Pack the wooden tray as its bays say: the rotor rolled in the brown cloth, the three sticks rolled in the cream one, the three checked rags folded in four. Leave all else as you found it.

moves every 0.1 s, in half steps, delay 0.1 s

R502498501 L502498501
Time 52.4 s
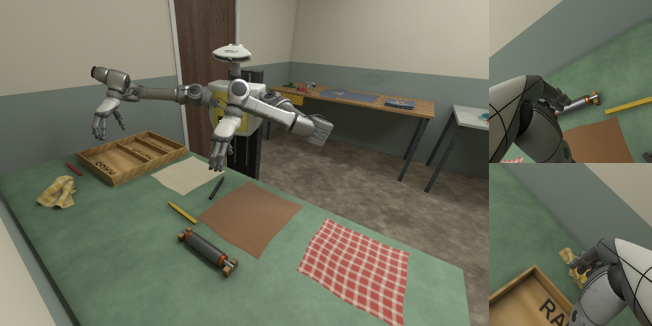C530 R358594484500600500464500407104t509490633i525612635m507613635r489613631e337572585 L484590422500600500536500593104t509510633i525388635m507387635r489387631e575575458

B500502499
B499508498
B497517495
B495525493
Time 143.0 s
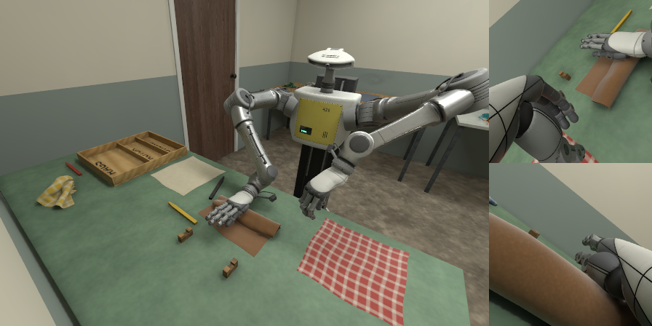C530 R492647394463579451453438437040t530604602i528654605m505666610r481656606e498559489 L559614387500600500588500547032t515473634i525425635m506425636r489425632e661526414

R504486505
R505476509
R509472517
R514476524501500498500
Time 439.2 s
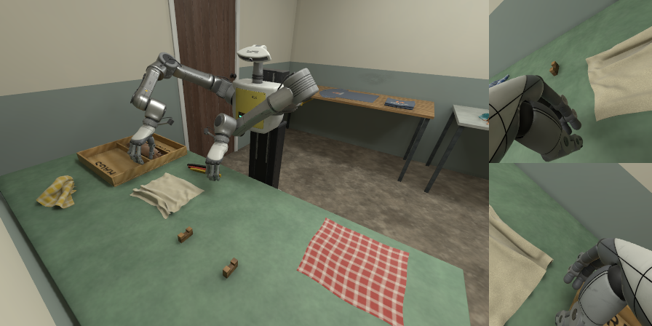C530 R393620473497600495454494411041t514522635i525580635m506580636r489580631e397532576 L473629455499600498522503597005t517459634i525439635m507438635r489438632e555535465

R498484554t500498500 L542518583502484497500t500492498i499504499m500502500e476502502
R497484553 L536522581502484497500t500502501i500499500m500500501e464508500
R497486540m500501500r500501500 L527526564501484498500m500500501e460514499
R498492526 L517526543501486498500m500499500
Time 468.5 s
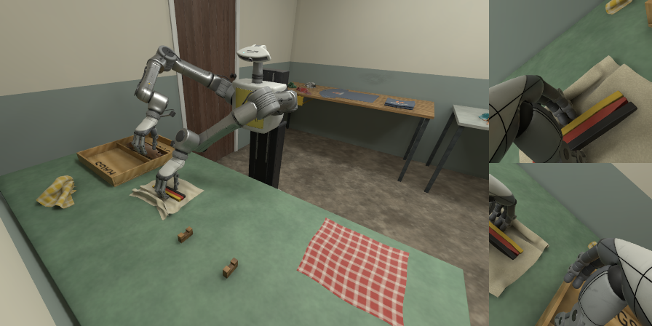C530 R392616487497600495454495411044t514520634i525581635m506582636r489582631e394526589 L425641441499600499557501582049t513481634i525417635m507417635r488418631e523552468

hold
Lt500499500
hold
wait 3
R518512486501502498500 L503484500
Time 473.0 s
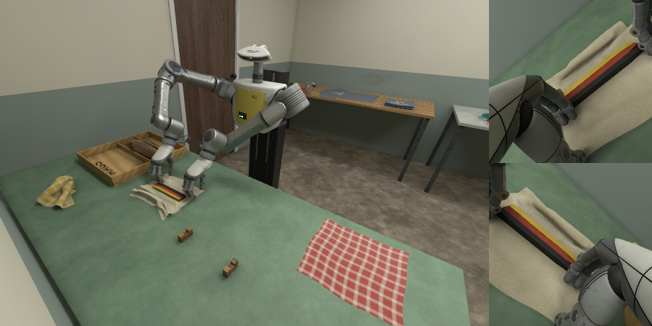C530 R414641468500600500453500412043t514520634i525580635m506580635r489581631e407539559 L453641443500600499561501579044t514480634i525420635m507420635r488420631e548548461

Rt502512500i500490500m500490500r500490500 Lt502489500i500511500m500510500r500510500
Rt500504500i500499500m500499500r500495500 Lt502489500i500506500m500510500r500505500
Rt501514497i499493498m500497499r500495500 Lt501497500i500506500m500505500r500505500
Rt503525492i499486496m500493497r500495500 Lt500497500i500504500m500503500r500504500
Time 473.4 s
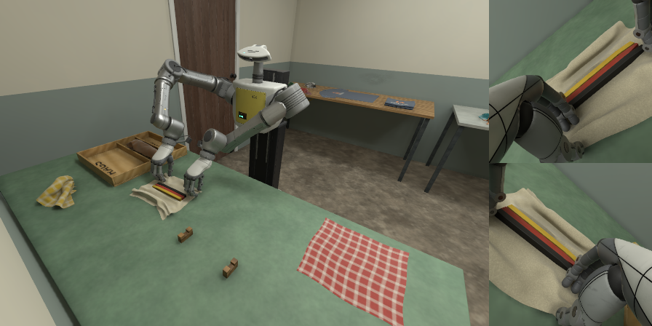C530 R414641468500600500453500412029t515527635i525572635m506573635r489571631e407539559 L453641443499600499561501579022t515468634i525429636m507431635r488429631e548548461

Rt503532489i498482495m500489497 Lt500495499i499505499r500505500
Rt501521491r500497500 Lt501483495i499510497m500505498r500506500
Rt500514494i499491497m500494499r500497500 Lt503474490i498515494m499508497r500505500
Rt500513495r500496500 Lt501483493i499510496m499506498r500504500
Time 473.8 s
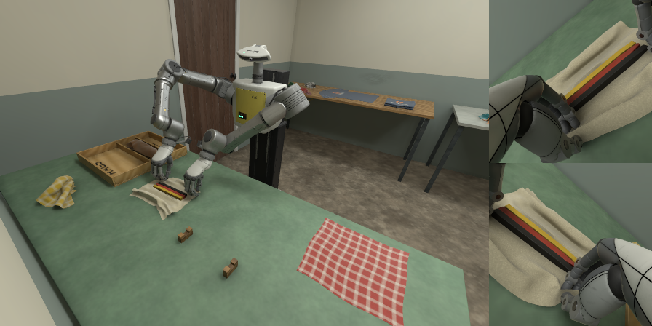C530 R414642468500600499453499412000t518547630i524561633m506564633r489566632e408540559 L453642443499600500561501579005t518457631i524437634m507436634r488436632e548548461

Rt500510497i499492498m500497500 Lt499493498i499505499m500503500
Rt499506498i499493498r500497500 Lt499497499i500503499m500501500
R500502503t500514494i499488496m500495499r500497500 Lt500489496i499508498m500504499r500501500
Rt501517492i499486495m500494498 Lt501481492i498513496m500507498r500502500
Rt501518492r500498500 Lt501481491i498513495
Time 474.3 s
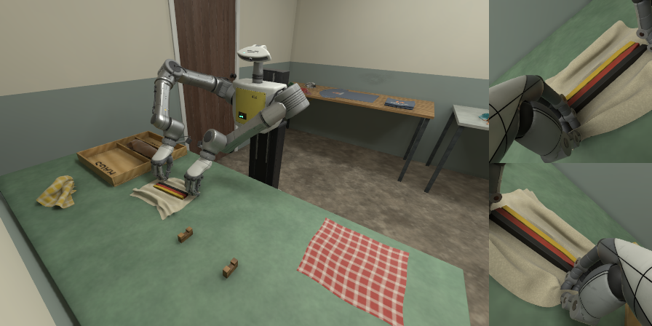C530 R414642468499600499453499412000t518547630i524561634m507562634r489560632e408539559 L453642443500600500561501579000t518455631i524439634m506438634r488439632e548548461

Rt501518492m499494498 Lt502480491i498514495m500508498r500502500
Rt501518492i497486495r500499500 Lt502480491r500502500
Rt501517492r500499500 Lt501481492i499513495
Rt501516493i498487495r500498500 Lt501483493r500502500
Rt501515494 Lt501485495i499511496m499506498
Rt500513495i498489496m500496498 Lt501488496i499509497m499505498
Rt500511496i498490497m500496499 Lt500490497i499508498r500501500
Rt500510497i498491497 Lt500492498i499507498m500504499
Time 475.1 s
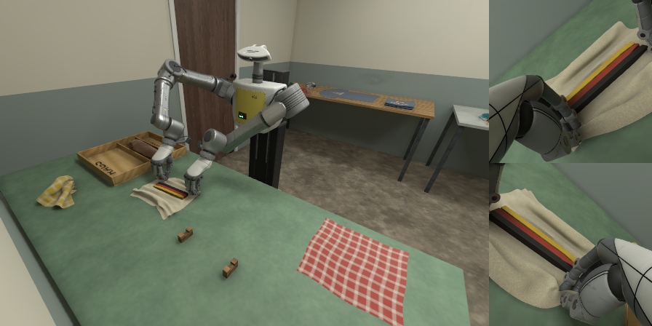C530 R414641468500600499453499412000t518546631i525560635m506561634r489557632e408539559 L453641443500600499561501579000t518455632i525440635m506439635r488443632e548548461

Rt500510497 Lt500493498r500501500
Rt501519491i497486494m500493497r500499500 Lt501484493i498511495m500507497r500501500
Rt502522490i497484494m500492497 Lt503475488i497516493m500510496r500501500
Rt502522490 Lt502475488
Rt502522489i498484493 Lt502475488
Rt502523489i497483493m500492496r500498500 Lt502475488i497517493
Rt502523489 Lt502475488r500501500
Rt502523489 Lt503475488
Rt502524489 Lt503475488
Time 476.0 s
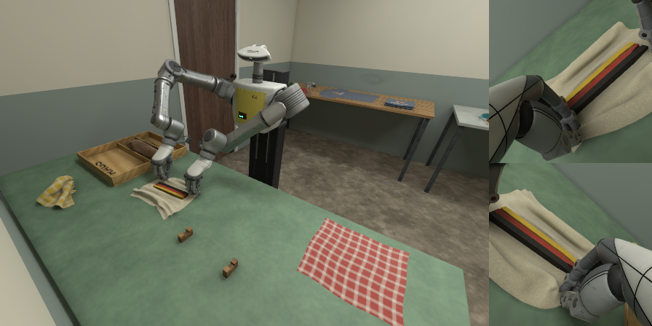C530 R414641468500600499453499412000t518546632i524559635m506559635r489555632e408539559 L453641443500600499561501579000t518455633i523440635m507440635r488445632e548548461

Rt502524489 Lt503475488i499518493
R499500504t502524489 L502498501t503475488
R498494503t502524488i498482492m499491496 L502492501t503474488m499510496
R499488502t502524488 L500488500t503474488r500501500
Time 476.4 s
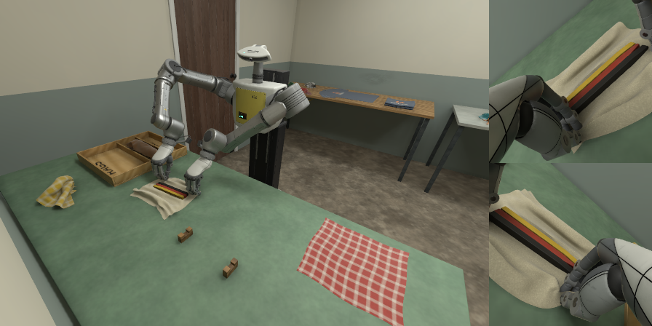C530 R414641468500600499453499412000t518547632i524560635m506559635r489554632e408539559 L453641443500600500561500579000t518455633i526441635m507440635r488446632e548547461

R499484502t502524488 L500484500t503474487m499511495
R500484500t502524488 L498484499t503473487
R497486498t502524488 L497484498t503473487i495517492
R495488494t502524488 L495486494t503473487
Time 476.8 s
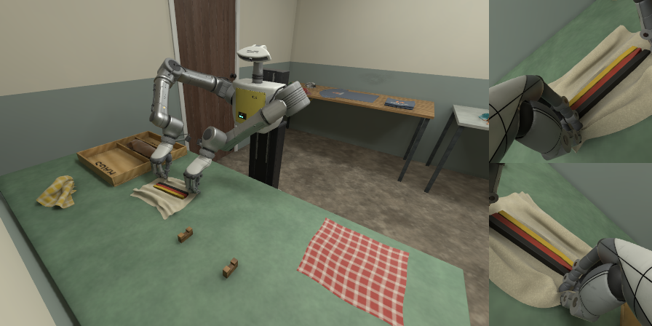C530 R413638467500600499453499412000t518547632i526560635m505559635r489554632e407538560 L453638443500600500561500579000t518455633i526441635m507441636r488447632e548546462

R493490492t502524488 L493488492t503473487
R493490492t502524488 L492490491t503473487
R495490491t502524488 L491490488t503473487e485498503
R491492488t502524488 L491492485t503473487e484496505
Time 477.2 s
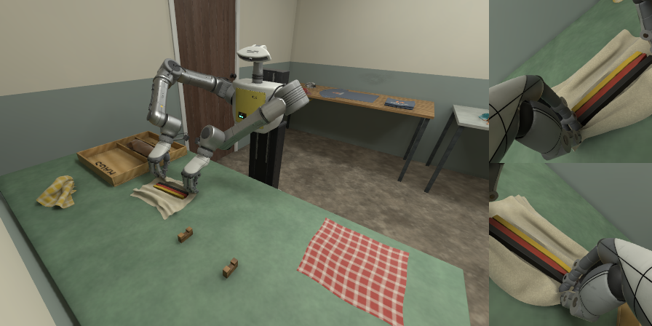C530 R412637465500600500453499412000t518547632i526560635m505559635r489554632e407539560 L451636440500600500561500579000t518456633i523440636m507441635r488447632e547545462

R490494487t502524488 L491494485t503473487
R493496492t502524488 L493494490t503473487
Rt502524488 Lt503473487
Rt502524488 L499496502t503473487
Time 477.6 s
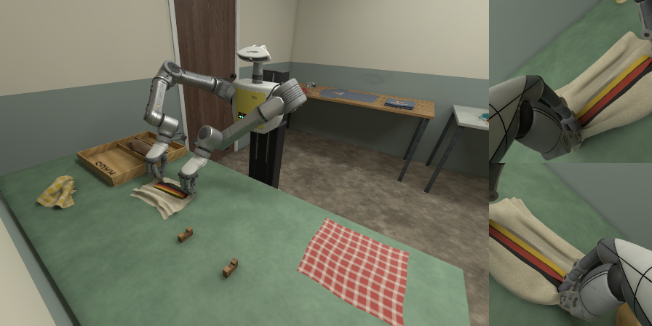C530 R410636463500600500453500412000t518547632i526560635m505559635r489554632e406541560 L449636437500600500561500579000t518456633i523440636m507441635r488447632e545544463

R500498503t502524488 Lt503473487
Rt502524488 Lt503473487
Rt502524488 Lt503473487
Rt502524488 Lt503473487
Rt502524488 L500500503t503473487
Rt502524488 Lt503473487
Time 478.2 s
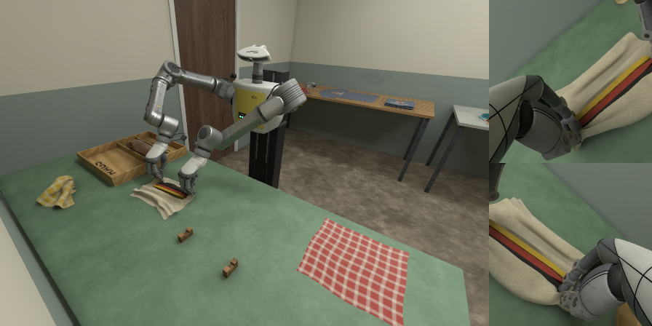C530 R410636463500600500453499412000t518547632i526560635m505559635r489554632e406541560 L449635437500600500561500579000t518456633i523440636m507441635r488447632e545544463

Rt502524488 Lt503473487
Rt502524488 Lt503473487
Rt502524488 Lt503473487
Rt502524488 Lt503473487
Rt502524488 Lt503473487
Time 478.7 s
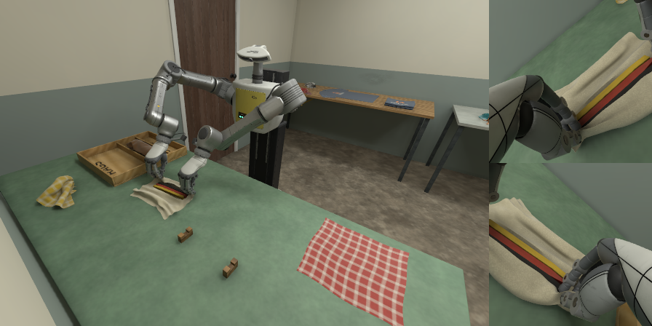C530 R410636463500600499453499412000t518547632i526560635m505559635r489554632e406541560 L449636437500600500561500579000t518456633i523440636m507441635r488447632e545544463

Rt502524488 Lt503473487
Rt502524488 Lt503473487
Rt502524488 Lt503473487
Rt502524488 Lt503473487
Rt502524488 Lt503473487
Rt502524488 Lt503473487
Rt502524488 Lt503473487
Rt502524488 Lt503473487
Rt502523488 Lt503473487
Rt502523488 Lt503473487
Rt502523488 Lt503473487
Rt502523489 Lt503473487
Rt502523489 Lt503473487
Rt502523488 Lt503473487
Rt502523488 Lt503473487
Rt502523488 Lt503473487
Rt502523489 Lt503473487
Rt502523489 Lt503473487
Rt502523489 Lt503473487
Rt502523489 Lt503473487
Rt502523488 Lt503473487
Rt502523488r500499500 Lt503473487
Rt502523489 Lt503473487
Rt502523489 Lt503473487
Rt502523489 Lt503473487
Rt502523488 Lt503473487
Rt502523488 Lt503473487
Rt502523488 Lt503473487
Rt502523489 Lt503473487
Rt502523489 Lt503473487
Rt502523489 Lt503473487
Rt502523489 Lt503473487
Rt502523488 Lt503473487
Rt502523488 Lt503473487
Rt502523488 Lt503473487
Rt502523489 Lt503473487
Rt502523489 Lt503473487
Rt502523489 Lt503473487
Rt502523488 Lt503473487
Rt502523488 Lt503473487
Rt502523489 Lt503473487
Rt502523489 Lt503473487
Rt502523489 Lt503473487
Rt502523488 Lt503473487
Rt502523488 Lt503473487
Rt502523488 Lt503473487
Rt502523489 Lt503473487
Rt502523489 Lt503473487
Rt502523489 Lt503473487
Rt502523489 Lt503473487
Rt502523488 Lt503473487
Rt502523488 Lt503473487
Rt502523488 Lt503473487
Rt502523489 Lt503473487
Rt502523489 Lt503473487
Rt502523489 Lt503473487
Rt502523488 Lt503473487
Rt502523488 Lt503473487
Rt502523489 Lt503473487
Rt502523489 Lt503473487
Rt502523489 Lt503473487
Rt502523488 Lt503473487
Rt502523488 Lt503473487
Rt502523489 Lt503473487
Rt502523489 Lt503473487
Rt502523489 Lt503473487
R502498501t502523488 L500498500t503473487
R497498498t502523488 L498498496t503473487
R493498492t502523489 L498498493t503473487
R490498490t502523489 L496498492t503473487
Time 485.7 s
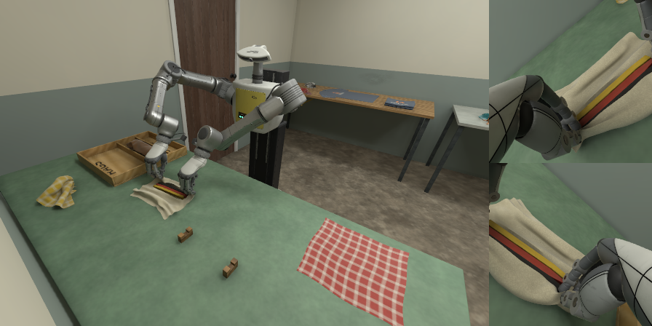C530 R410636462500600500453499412000t518547632i526560635m505559635r489553632e406541559 L449636437500600500561500579000t518456633i523440636m507441635r488447632e545544463

R492496491t502523489 L495498494t503473487
R490498493t502523488 L495496494t503473487
R490498493t502523488 L496496492t503473487
R492498491t502523488 L495496491t503473487
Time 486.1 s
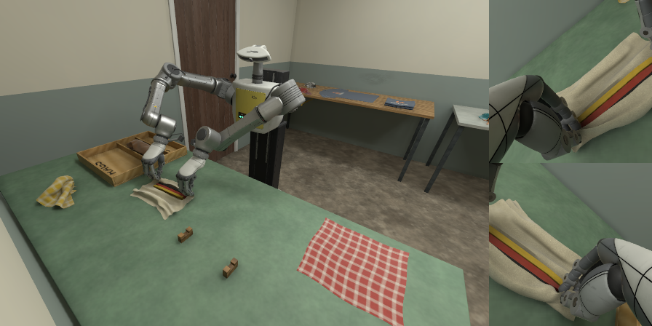C530 R408635460500600500453499412000t518547632i526560635m505559635r489553632e406544559 L448636435500600500561500579000t518456633i523440636m507441635r488447632e544544463

R492498491t502523489 L495498491t503473487
R492498491t502523489 L496498492t503473487
R493498492t502523489 L496498492t503473487
R493498492t502523488 L496498492t503473487
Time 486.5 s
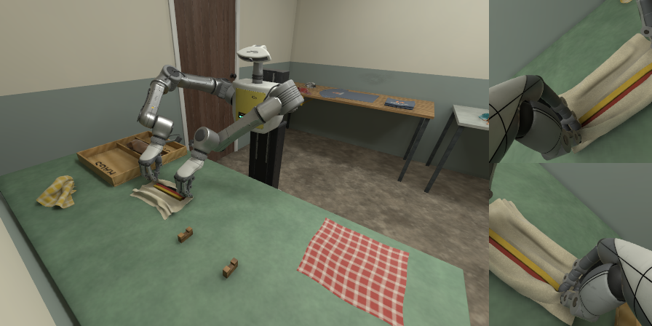C530 R405635457500600500453500412000t518547632i526560635m505559635r489553632e406546558 L446636432500600500561500579000t518456633i523440636m507441635r488447632e543545463

R492500491t502523488 L495500491t503473487
R493500490t502523489 L495500491t503473487
R493500490t502523489 L495502494t503473487
R493502492t502523489 L495502494t503473487
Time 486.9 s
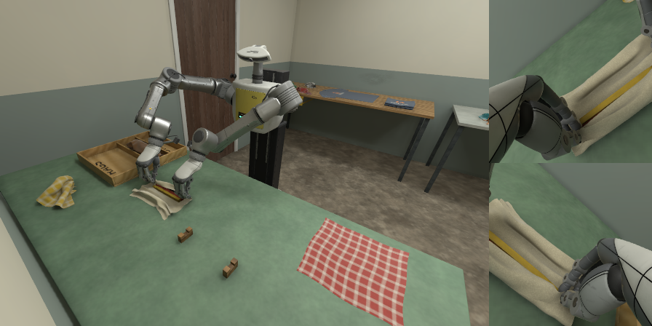C530 R404636455500600500453500412000t518547632i526560635m505559635r489553632e406549557 L445636430500600500561500579000t518456633i523440636m507441635r488447632e542546463

R493502492t502523488 L493502492t503473487
R492502491t502523488 L495500491t503473487
R493502492t502523489 L496500492t503473487e485502503
R497500498t502523489 Lt503473487
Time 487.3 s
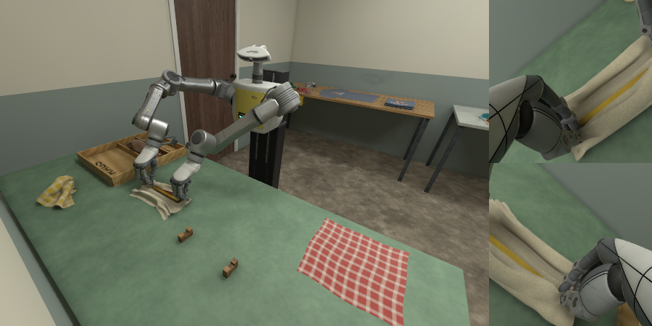C530 R402636452500600500453500412000t518547632i526560635m505559635r489553632e406552555 L444637428500600500561500579000t518456633i523440636m507441635r488447632e540547463

Rt502523489 Lt503473487
R500498503t502523489 Lt503473487
Rt502523488 Lt503473487
Rt502523488 Lt503473487
Rt502523488 Lt503473487
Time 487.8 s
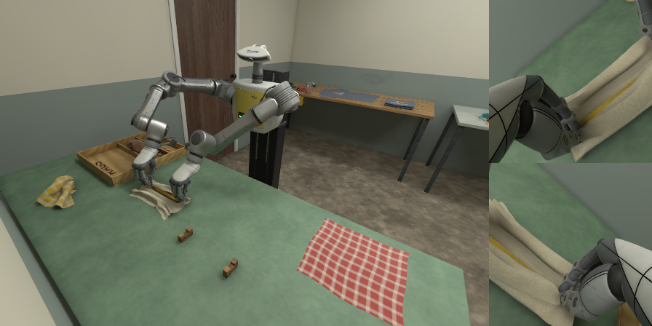C530 R401637451500600499453499412000t518547632i526560635m505559635r489553632e406553555 L443637427500600500561500579000t518456633i523440636m507441635r488447632e539546464

Rt502523489 Lt503473487
Rt502523489 Lt503473487
Rt502523489 Lt503473487
Rt502523489 Lt503473487
Rt502523488 Lt503473487
Rt502523488 Lt503473487
Rt502523489 Lt503473487
Rt502523489 Lt503473487
Rt502523489 Lt503473487
Rt502523489 Lt503473487
Rt502523488 Lt503473487
Rt502523488 Lt503473487
Rt502523489 Lt503473487
Rt502523489 Lt503473487
Rt502523489 Lt503473487
Rt502523488 Lt503473487
Rt502523488 Lt503473487
Rt502523489 Lt503473487
Rt502523489 Lt503473487
Rt502523489 Lt503473487
Rt502523489 Lt503473487
Rt502523488 Lt503473487
Rt502523488 Lt503473487
Rt502523489 Lt503473487
Rt502523489 Lt503473487
Rt502523489 Lt503473487
Rt502523488 Lt503473487
Rt502523488 Lt503473487
Rt502523489 Lt503473487
Rt502523489 Lt503473487
Rt502523489 Lt503473487
Rt502523489 Lt503473487
Rt502523488 Lt503473487
Rt502523488 Lt503473487
Rt502523488 Lt503473487
Rt502523489 Lt503473487
Rt502523489 Lt503473487
Rt502523489 Lt503473487
Rt502523489 Lt503473487
Rt502523488 Lt503473487
Rt502523488 Lt503473487
Rt502523488 Lt503473487
Rt502523489 Lt503473487
Rt502523489 Lt503473487
Rt502523489 Lt503473487
Rt502523489 Lt503473487
Rt502523488 Lt503473487
Rt502523488 Lt503473487
Rt502523488 Lt503473487
Rt502523489 Lt503473487
Rt502523489 Lt503473487
Rt502523489 Lt503473487
Rt502523489 Lt503473487
Rt502523488 Lt503473487
Rt502523488 Lt503473487
Rt502523488 Lt503473487
Rt502523489 Lt503473487
Rt502523489 Lt503473487
Rt502523489 Lt503473487
Rt502523488 Lt503473487
Rt502523488 Lt503473487
Rt502523489 Lt503473487
Rt502523489 Lt503473487
Rt502523489 Lt503473487
Rt502523488 Lt503473487
Rt502523488 Lt503473487
R500498503499500502500t502521490i496484493m501493496r500501500 L500498500499502502500t502476489i499517493m499509496
R502498501495500504500t500510496i497491496m501496498r500504500 L500498500495502504500t501487495i500510496m499505497r500497500
R502496501491500505500t499496501i499500499m501502500r500508500 L500498500492500507500t499501500i500500499m500498499r500492500
R500496500489500504500t498491503i500503500m500504501r500508500 L500496500491498508500t499506501i499496500m500496500r500490500
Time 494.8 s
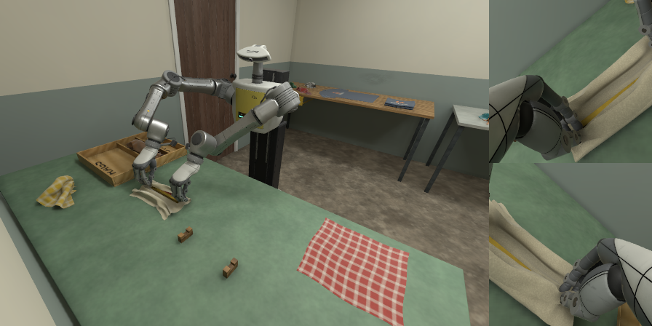C530 R401637451498600497453496412000t518547632i525560635m507559635r489556631e407552555 L443637427498600497562503579000t518456633i526441635m506441635r488445631e540547463

R500496500489500504500t498490502i500503500m500504500r500506500 L498496499491500508500t499507502r500493500
R499498502491500505500t498491501i500505500m500505500r500505500 L498496499491500505500t499508501i500495500m500495500r500495500
R500496500491500505500t499496500i500503500m500503500 L500498500491500505500t499504500m500497500r500497500
R500496500491502505500t499497500i500504500m500504500r500504500 L499496502491500508500t499504500i500496500m500496500r500496500
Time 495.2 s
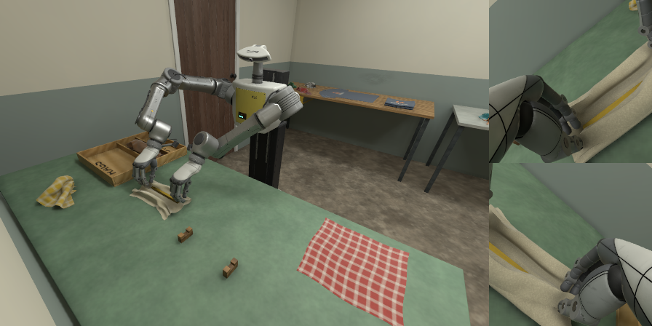C530 R401636450495599490453488412012t516536634i524564635m507565635r489564631e407549555 L443636426493599491561511578012t516464634i525436635m506435635r488435631e542550462

R500496500491502505500r500503500 L499498502491500508500t500502500m500498500
R500498500491500505500t499496500i500504500m500504500r500504500 L500498500492500507500t499503500i500496500m500496500r500496500
R499496502494500505500e512496491 L500498500494500505500
R500496503496500502500t500498500e512496491
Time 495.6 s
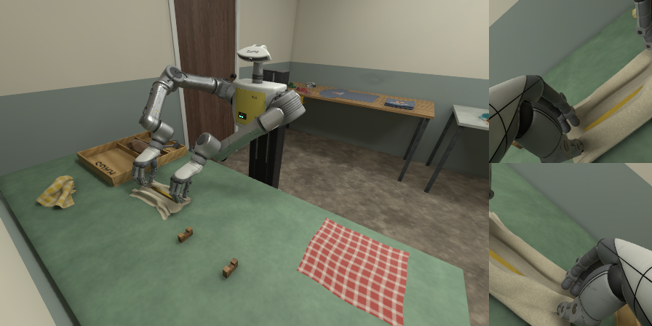C530 R400636449491598483453481414020t516533634i525569635m507569635r489569631e410546554 L442636425488598485560519577020t516467634i525432635m507431635r488431631e545553461

R502498504e505504494
Re500510497
hold
hold
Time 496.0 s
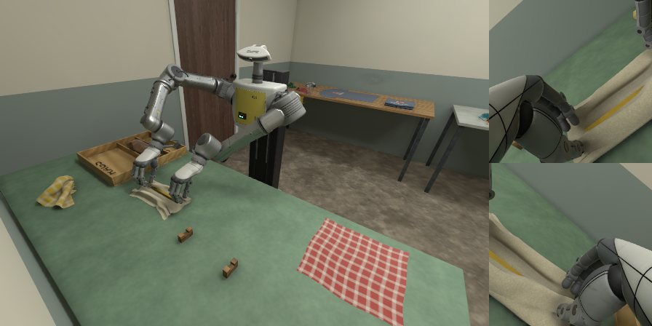C530 R400636449490598482454480414022t515532634i525570635m507570635r489570631e411544554 L442636425488598484560520577022t516468634i525430635m507430635r488430631e545554460

hold
L500496503
R501498506
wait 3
R500498497495500504500 L495498496496500502500
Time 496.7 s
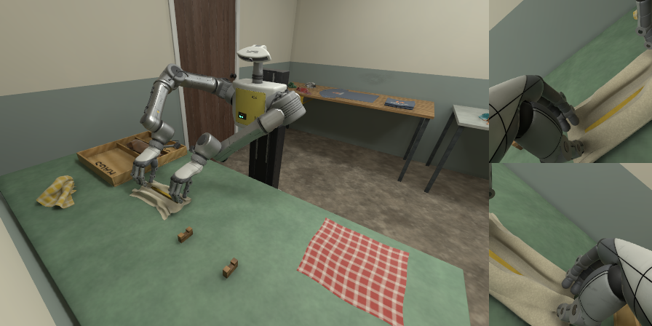C530 R400636450490598482454480414022t515532634i525570635m507570635r489570631e411544554 L442636425488598484560520577022t515468634i525430635m507430635r488430631e545554460

R498498493491500505500 L490498493492500507500
R499498492490500507500 L492498491491500508500
R496498492490500507500 L492498491491500508500
R496498492491500505500 L492498491491500508500
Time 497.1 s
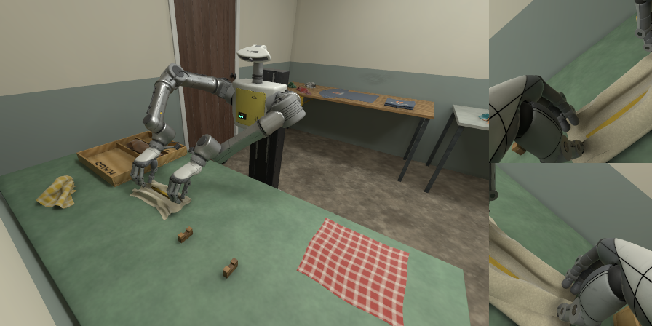C530 R400636448488596477454474415022t515532634i525570635m507570635r489570631e413544552 L440636423484597480559526576022t515468634i525430635m507430635r488430631e546557460

R495500494492500504500 L489500491492500507500e490516500
R495500494492500504500 L490500490492500504500e487516500
R496500492492500504500 L490498490494500505500e490518500
R495500491492500504500 L493500490494500505500
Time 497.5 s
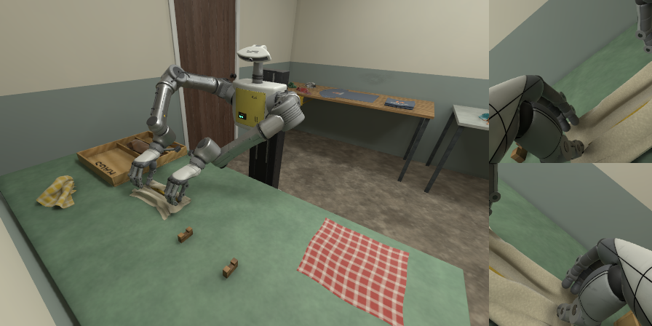C530 R398636445485594471455467417022t515532634i525570635m507570635r489570631e414545551 L438636421480594474558533575022t515468634i525430635m507430635r488430631e545560459

R493500492492500504500 L493500490494500505500
R493500492492500504500 L490500490494500505500
R492500494492502504500 L492500491494500505500
L495500496
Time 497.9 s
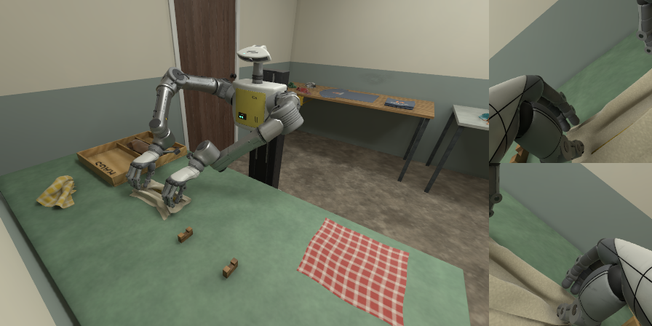C530 R397636442482592466457461419022t515532634i525570635m507570635r489570631e413548551 L436636418477593470557538573022t515468634i525430635m507430635r488430631e544563459

R499498502499500502500 L498498499
hold
hold
hold
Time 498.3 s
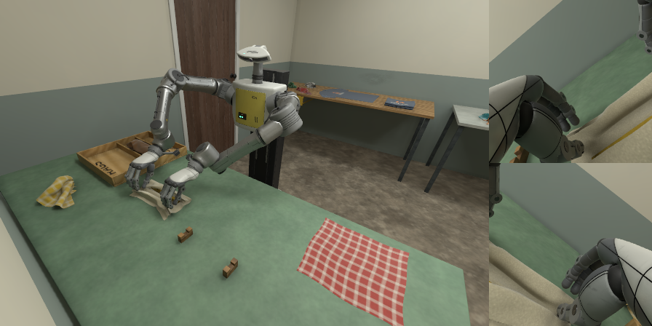C530 R396636441481591464457459419022t515532634i525570635m507570635r489570631e413549551 L435636417475592468556540572022t515468634i525430635m507430635r488430631e544565459

R510488510508494496500t500502500i500499500m500499500r500498500 L505486514506508495500t500498500m500502500r500502500
R518478516518490493500t501505500i500496500m500495500r500495500e506476502 L506474525514514488500t501495500i500504500m500505500r500505500
R522470517520488490500t501505500r500495500e494482511 L507470530517516485500t501495500m500505500r500505500
R524476518520486490500t501505500i500496500m500495500r500495500e474504520 L507478533517516485500t501495500i500504500m500505500r500505500
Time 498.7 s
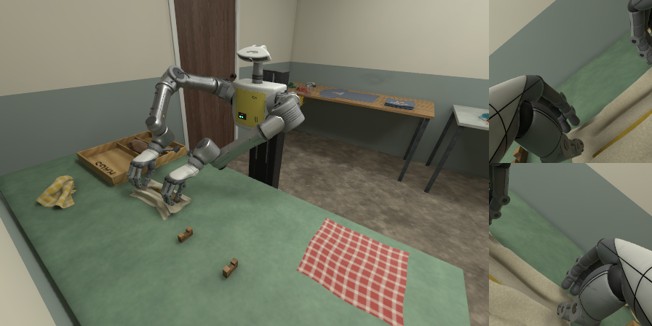C530 R399634443485595471459468415016t516535634i525567635m507567635r489566632e413546551 L436633420478595476563532571016t516465634i525432635m506434635r488433631e545560459

R527486521517486491500t501504500i500496500m500495500r500495500e470514520 L508488536514512485500t501496500i500504500m500505500r500505500
R532494524515488491500t501504500i500496500m500495500r500495500e474512518 L507494540511510486500t501496500i500504500m500505500r500505500
R539500528513488493500t501504500i500495500m500495500r500494500 L510500546510510487500t501496500i500504500m500505500r500506500
R540500531515490494500t501504500i500495500m500495500r500494500 L513500548510510487500t501496500i500504500m500505500r500506500
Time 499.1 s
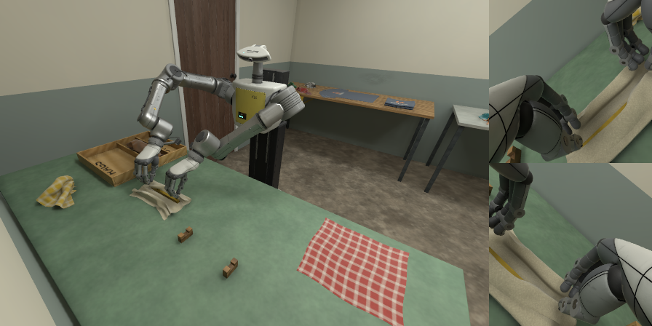C530 R405632447493598482466481408005t517540634i525562635m507561635r489560632e410544555 L438632428486598487572519567005t517460634i525438635m506440635r488440632e544550461

R538502527515490494500t501504500i500495500m500495500 L510500546511510489500t501496500i500504500m500505500
R533504520514490495500t501504500i500495500 L505502539511508489500t501496500i500505500
R523506513512492494500t500506498i499496499m500498499 L502506527509508489500i500505500
R515508507509492495500t502517493i498490496m499495497 L498508516506508492500t501494498i499503499m500503499
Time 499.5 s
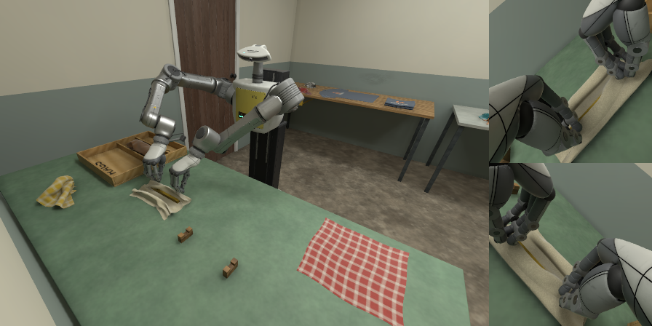C530 R412633452497600492472492404000t517544635i525557636m507555635r489555632e407545557 L440633437494600495577508563000t518455634i525442636m507445636r488445632e543544463

R506514502507494498500t503528487i497485493m499491496 L498514506505504494500t502483493i498509496m500505497e473496509
R503518500504496498500t503529486i497483492m499491496 L496516502502502497500t503474489i497513494m499507496e474500508
R500514500t503527487 L498510499501502498500t503471485i496516492m499508495e482506504
Rt503526487 L500504503t503472486
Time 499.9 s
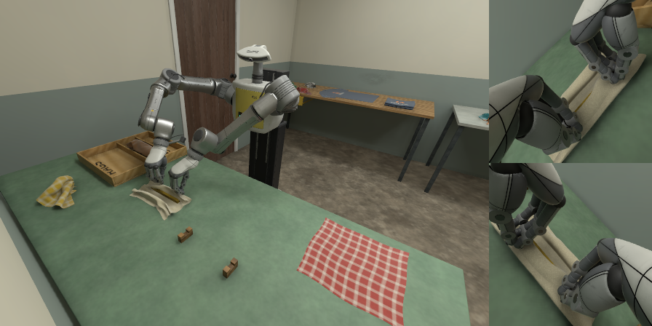C530 R413636452499600497476497403000t519550633i528556635m506551633r489555632e405550557 L439636438497600498580503560000t518451633i525443635m506447634r488445632e539542465

Rt502523488i493485493 Lt503474487i498518492
Rt502522488 Lt503474487
Rt502521489 Lt503474487
R502498501t502522489i494482492 L500498500t503475487
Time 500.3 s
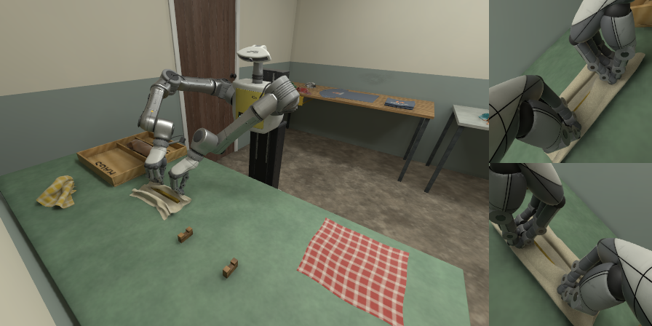C530 R413636452499600497476497403000t519553632i527558636m506549632r489555632e405551557 L439636438497600499580503560000t519449633i524441636m506449633r488445632e538542465

R498498496t502522489 L495498494t503476487
R495498491t501519490i492484493m500498499 L491498488t502476487
R490498490t500508496i492490496m500502501 L490498487t502476487m500507497r500504500
R490500490t501517490i492484492m500498499r500496500 L490498487t502476487
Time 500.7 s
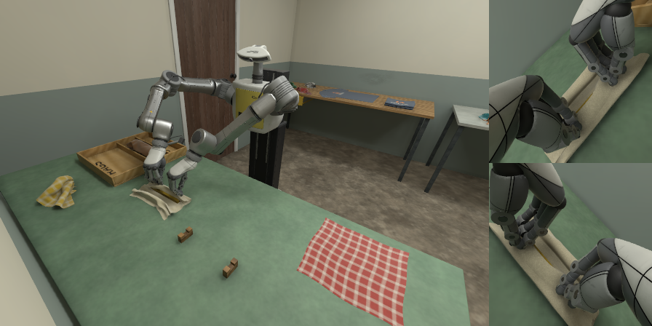C530 R412636451499600497476497403000t520558630i528558636m506547631r489555632e405552556 L438636436497600499580503560000t519448632i525441636m506449633r488445632e537542465

R491498488t501518490i494479491 L491498485t502476487
R494498488t501518490 L491498485t502476487
R493498490t501517491 L491496485t502476487
R491498488t501517490 L491498488t502476487
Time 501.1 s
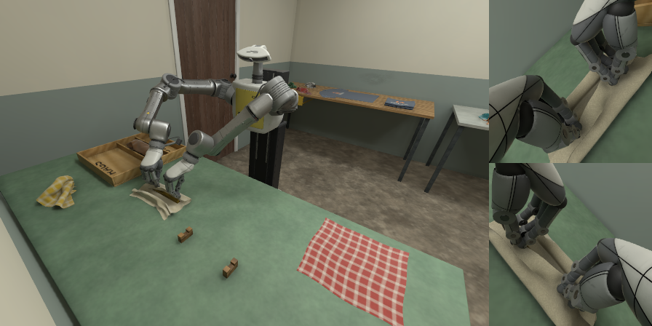C530 R410636448499600497476497403000t520558630i528559637m506547631r489551632e406556555 L436636432498600499580503560000t519448632i525441636m507451633r488449632e534543466

R491498488t501517490 L491498488t502476487e487520497
R491498488t501517490 L491498488t502476487e487520497
R491498488t501517491 L493498487t502476487e484516501
R493498490t501517491 L490498490t502476487
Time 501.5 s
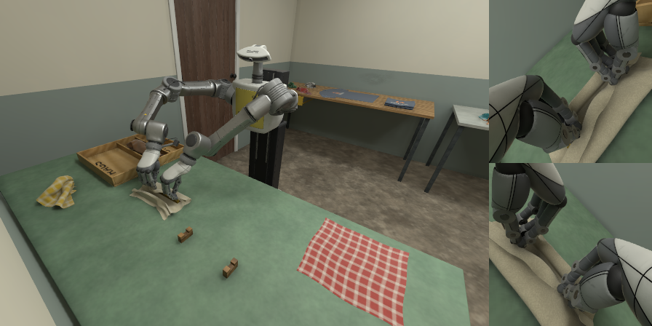C530 R408636444499600497476497403000t520558630i528560637m506547631r489551632e407559553 L434636429498600499580503560000t519449632i525441636m507451633r488449632e532544466

R493500490t501517491 L493500490t502476487
R491502488t501517490i493479491 L493502490497500500500t502476487
R493506490497500500500t501517490 L495506491t502476487
R493506490496500502500t501517490 L493508492499500502500t502476487
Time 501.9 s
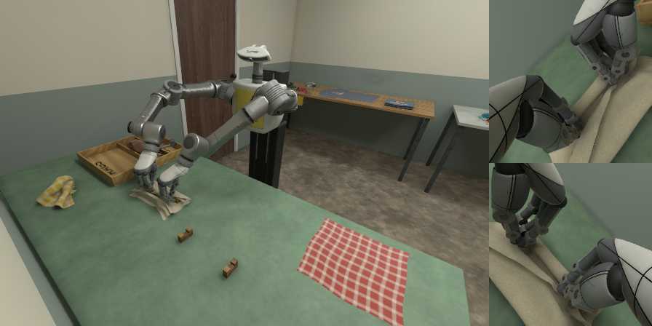C530 R406637441499600497476497403000t520558630i529559636m506547631r489551632e408563552 L432637426497600498580503560000t519449632i525441636m507451633r488449632e530546467

R491504488t501517490 L493506490498500503500t502476487
R491504488t501517490 L493504490t502476487
R494504488t501517490 L493502490t502481491i497516493m499502499r500496500
R493502490t501517490e511548489 L493502492t502481491e484510505
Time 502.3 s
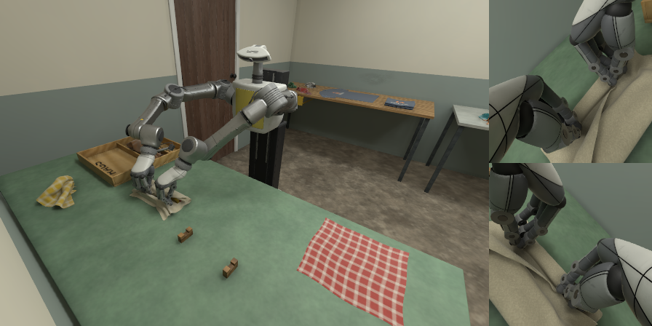C530 R404639438499600496476495403000t520558630i529558636m506547631r489551632e410567550 L430639423496600497580505560000t519449632i525441636m507451633r488449632e529549466

R494500495t501517490 L497500498t502476487i496519491m499505497r500501500e484508505
Rt501517490 Lt503476487
Rt501517490 Lt503476487i499520491m499505498
Rt501517490 Lt503475487
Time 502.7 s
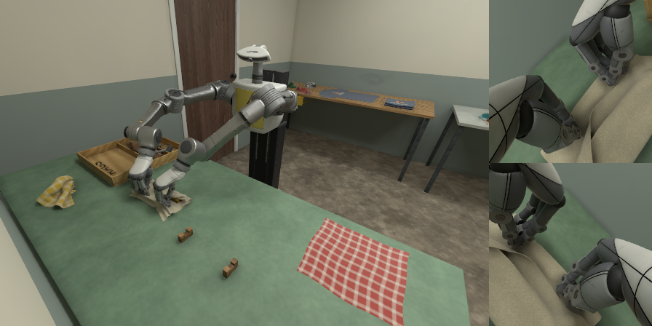C530 R403639437499600495476495403000t520558630i529558636m506547631r489551632e411573549 L429639422496600497580505560000t519449633i520440636m507452632r488448632e527549467

Rt501517490 Lt503475487
Rt501517490 Lt502478489i492515494
Rt501517490 L502500504t501482490i491513494
Rt501517490 Lt501483490i492515493
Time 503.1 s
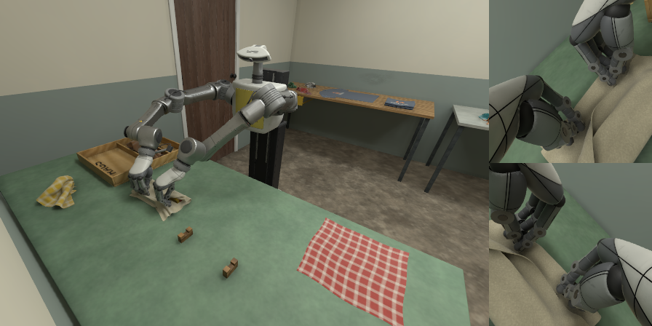C530 R403639437499600495476495403000t520558630i529558636m506547631r489551632e411572549 L429639422496600497580505560000t520442630i529442636m506453632r488449631e527549467

Rt501517490 L503500502t501482490i493520491
Rt501517490 Lt501482490
Rt501517490 Lt501483490i492517492
Rt501517490 L502498504t501483490i491515493
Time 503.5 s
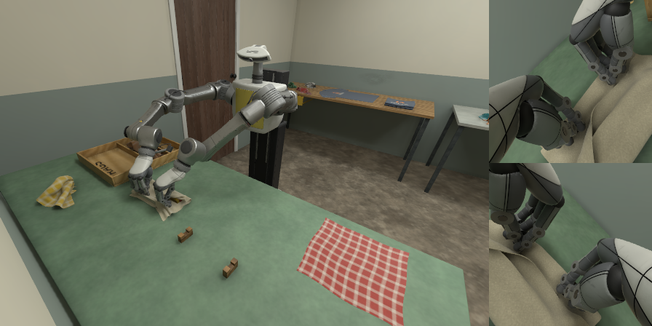C530 R403639437499600495476495403000t520558630i529558636m506547631r489551632e411572549 L429639422496600497580505560000t520442630i530444635m506454632r488449631e527550467

Rt501517490 Lt501483491
Rt501517490 Lt499495498i493509497m500497501r500496500
Rt501517490 Lt501483490i494521491m500503498r501500500
Rt501517490 Lt501482490r500501500
